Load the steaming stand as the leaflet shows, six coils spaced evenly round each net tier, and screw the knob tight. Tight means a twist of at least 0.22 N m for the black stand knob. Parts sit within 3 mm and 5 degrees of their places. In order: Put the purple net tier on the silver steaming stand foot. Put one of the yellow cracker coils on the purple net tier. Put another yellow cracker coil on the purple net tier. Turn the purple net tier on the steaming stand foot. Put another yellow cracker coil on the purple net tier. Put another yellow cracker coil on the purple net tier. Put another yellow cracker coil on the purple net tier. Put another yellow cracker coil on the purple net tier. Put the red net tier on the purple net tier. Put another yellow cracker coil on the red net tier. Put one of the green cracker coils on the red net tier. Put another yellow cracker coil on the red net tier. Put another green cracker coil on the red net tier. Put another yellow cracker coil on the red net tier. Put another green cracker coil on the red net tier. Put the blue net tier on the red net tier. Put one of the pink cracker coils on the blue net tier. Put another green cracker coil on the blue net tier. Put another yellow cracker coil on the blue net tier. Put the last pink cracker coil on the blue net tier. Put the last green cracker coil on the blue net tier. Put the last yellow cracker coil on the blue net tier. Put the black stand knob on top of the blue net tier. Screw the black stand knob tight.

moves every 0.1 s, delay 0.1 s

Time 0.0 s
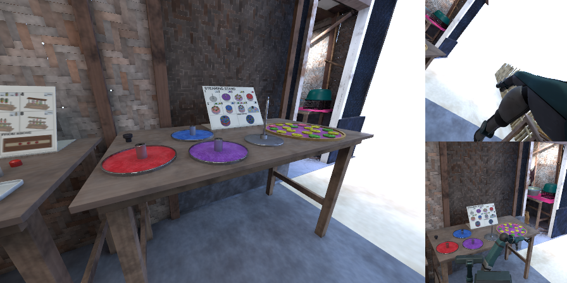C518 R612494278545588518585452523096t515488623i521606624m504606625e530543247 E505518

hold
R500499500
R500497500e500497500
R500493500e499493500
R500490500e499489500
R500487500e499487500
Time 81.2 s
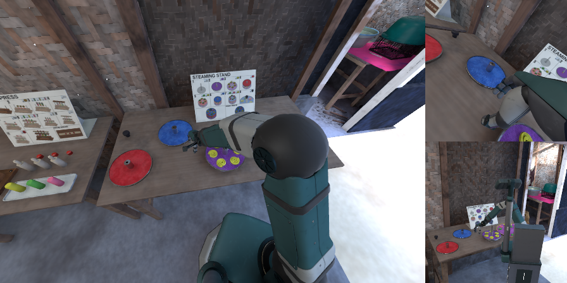C553 R471653361482598498467496594053t515512624i522581625m504581626e528542281 E524553

R448498497498501509500
R449497496498501509500
R449497494498501509500
R449498491497501509500
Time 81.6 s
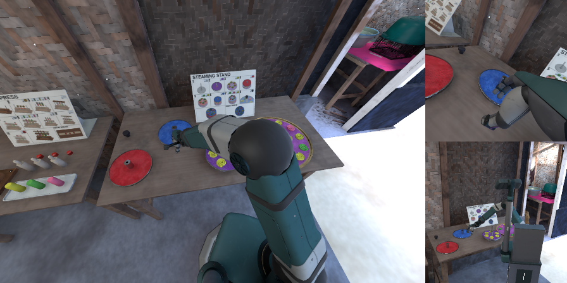C553 R449652360470595496469495595053t515512624i522581625m504581626e520547283 E524553

R449498489497501509500
R450497488497501508500
R451497486496501508500
R451498484496500508500
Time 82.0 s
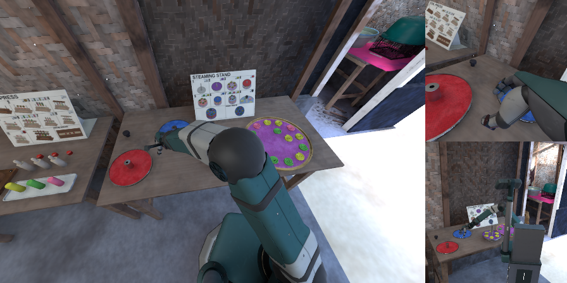C553 R426650356459591491471496596053t515512624i522581625m504581626e511552284 E524553

R452498483496500508500
R453498482496500508500
R459499482497500507500
R466501483497500506500
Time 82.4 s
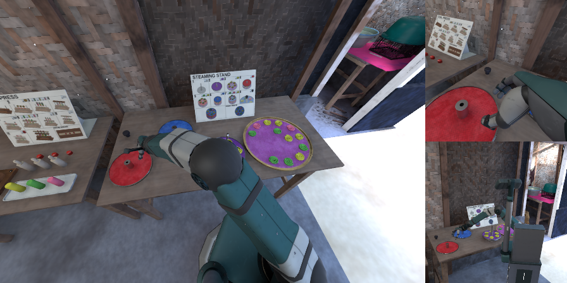C553 R406650348449585486471499596053t515512624i522581625m504581626e502558283 E524553

R478506489498500504500
R488510494499500502500
R495508497
R499502499500500501500
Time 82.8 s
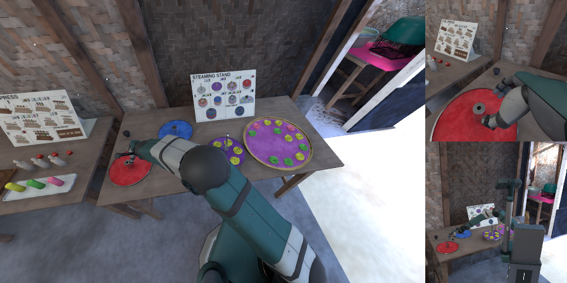C553 R397652344446582483471500596053t515512624i522581625m504581626e497563282 E524553

hold
hold
R496508499
R490516497500499500500
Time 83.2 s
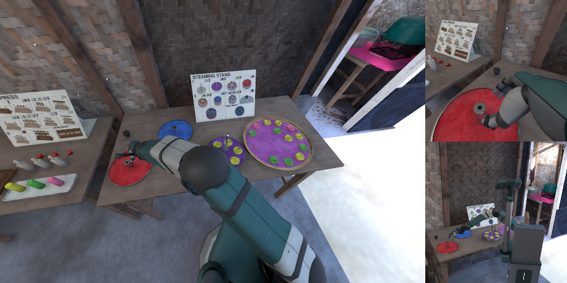C553 R397653344445582484472500596053t515512624i522581625m504581626e496563282 E524553

R486522495500498500500
R485523495500498500500
R487519495500498500500
R490514497
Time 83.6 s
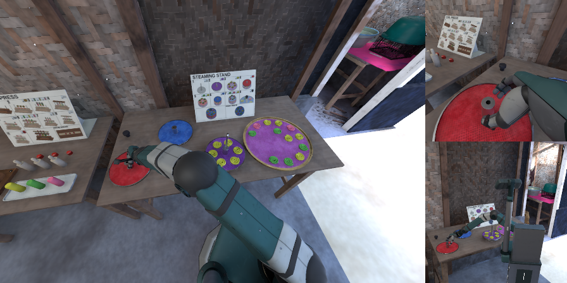C553 R391662342446582482469500595053t515512624i522581625m504581626e492570283 E524553

R495507498
hold
hold
hold
Rt500506500i500494500m500494500
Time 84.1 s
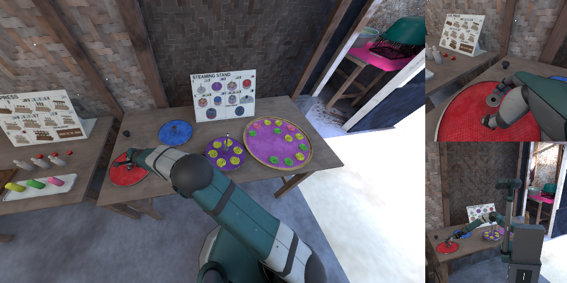C553 R389665341446582482468500595053t515512624i522581625m504581626e489574284 E524553

Rt500512500i500488500m500488500
Rt500512500i500488500m500488500
Rt500511500i500489500
Rt500503500i500496500m500494500
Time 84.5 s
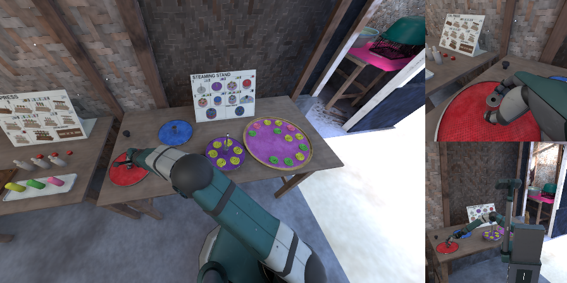C553 R389665341446582482468500595030t515523625i522569625m504569626e490574284 E524553

Ri499500500
Rt501512497i499492498m500495498
Rt503526491i499484495m500492496
hold
Rt502521493i499487496
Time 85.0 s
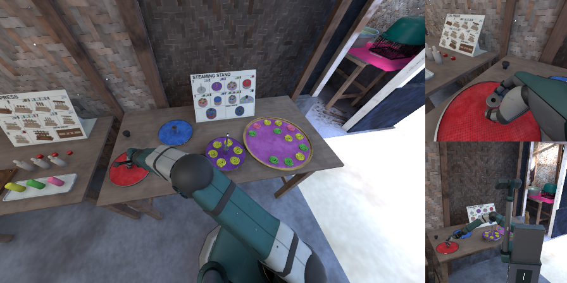C553 R389665341446582482468500595024t515527624i521565625m504566625e490574284 E524553

Rt502520494
hold
Rt502520494i500487496
R500498500t502519495m500492498
R500492500
R500483500
R502471501i499489497
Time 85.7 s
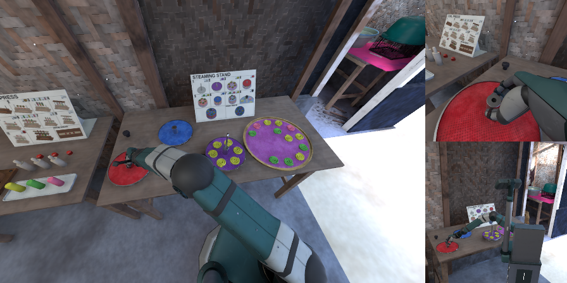C553 R389663341446582482468500595024t515527624i521565625m504566625e490573284 E524553

R504461502
R510454506500501500500
R518453510500503500500
R528457515500504500500t501517495m501493497
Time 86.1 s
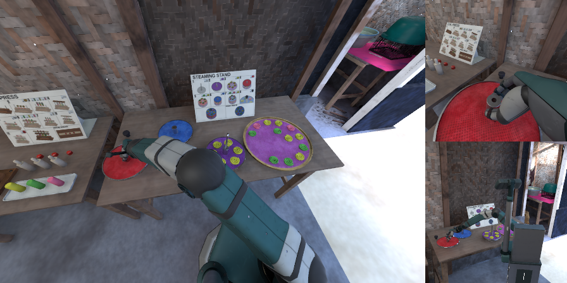C553 R392646343445582483470500595024t515527624i521565625m504566626e495565281 E524553

R535464518500505499500t501516496i500489497
R541473521500506499500i500490497m500494498
R545479521500507499500m500494498
R547484521500507500500
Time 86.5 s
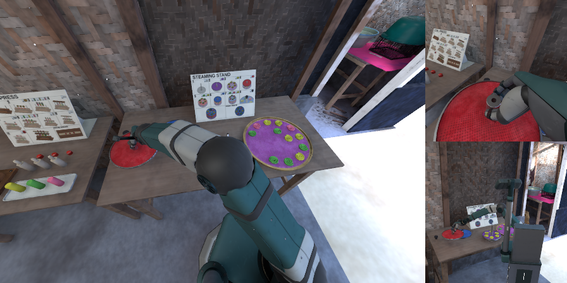C553 R408632352444582487478500598024t515526624i522565625m504566625e505553280 E524553

R549486520500508500500t501516496
R551487519500508499500
R552487517500507499500i499491498
R552488514500508499500
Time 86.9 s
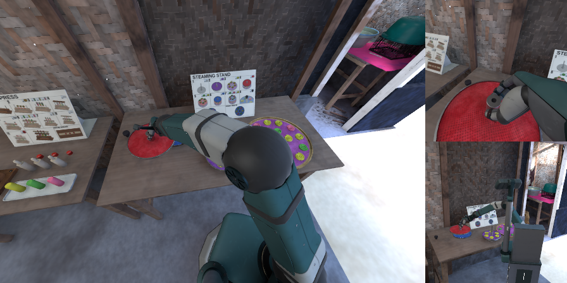C553 R429626360443582494489500599024t514526624i522565625m504566625e517545278 E524553

R552487513500508499500
R553487512500508499500t502515496
R554487510500508499500t502514496i499492497
R554487507500508499500t502513496m500495498
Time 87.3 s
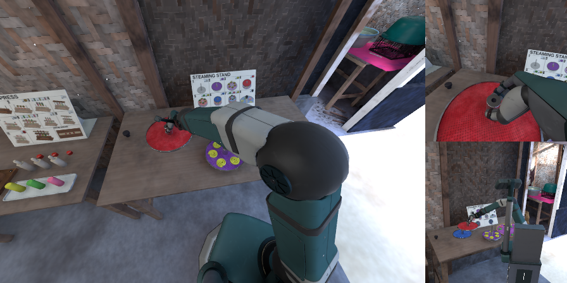C553 R451621365443582501501500600024t515526624i521565626m504566625e528538274 E524553

R554486505499508499500
R555486503499509499500t501517496i500490497m501494498
R555486501500509499500t502522494i500487496m501492497
R554486499500509499500t502524492i500485495m501491497
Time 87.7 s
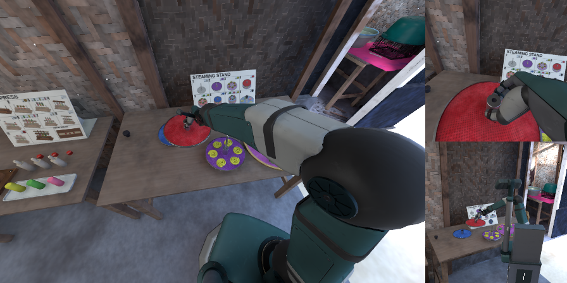C553 R474615367445583508514500599024t515526624i521565625m504566625e538533266 E524553

R554486496500509499500
R554485494500509499500t502522493i499486496m500492497
R554485492499509499500t502521494i499487496
R553485489499509499500t502520494
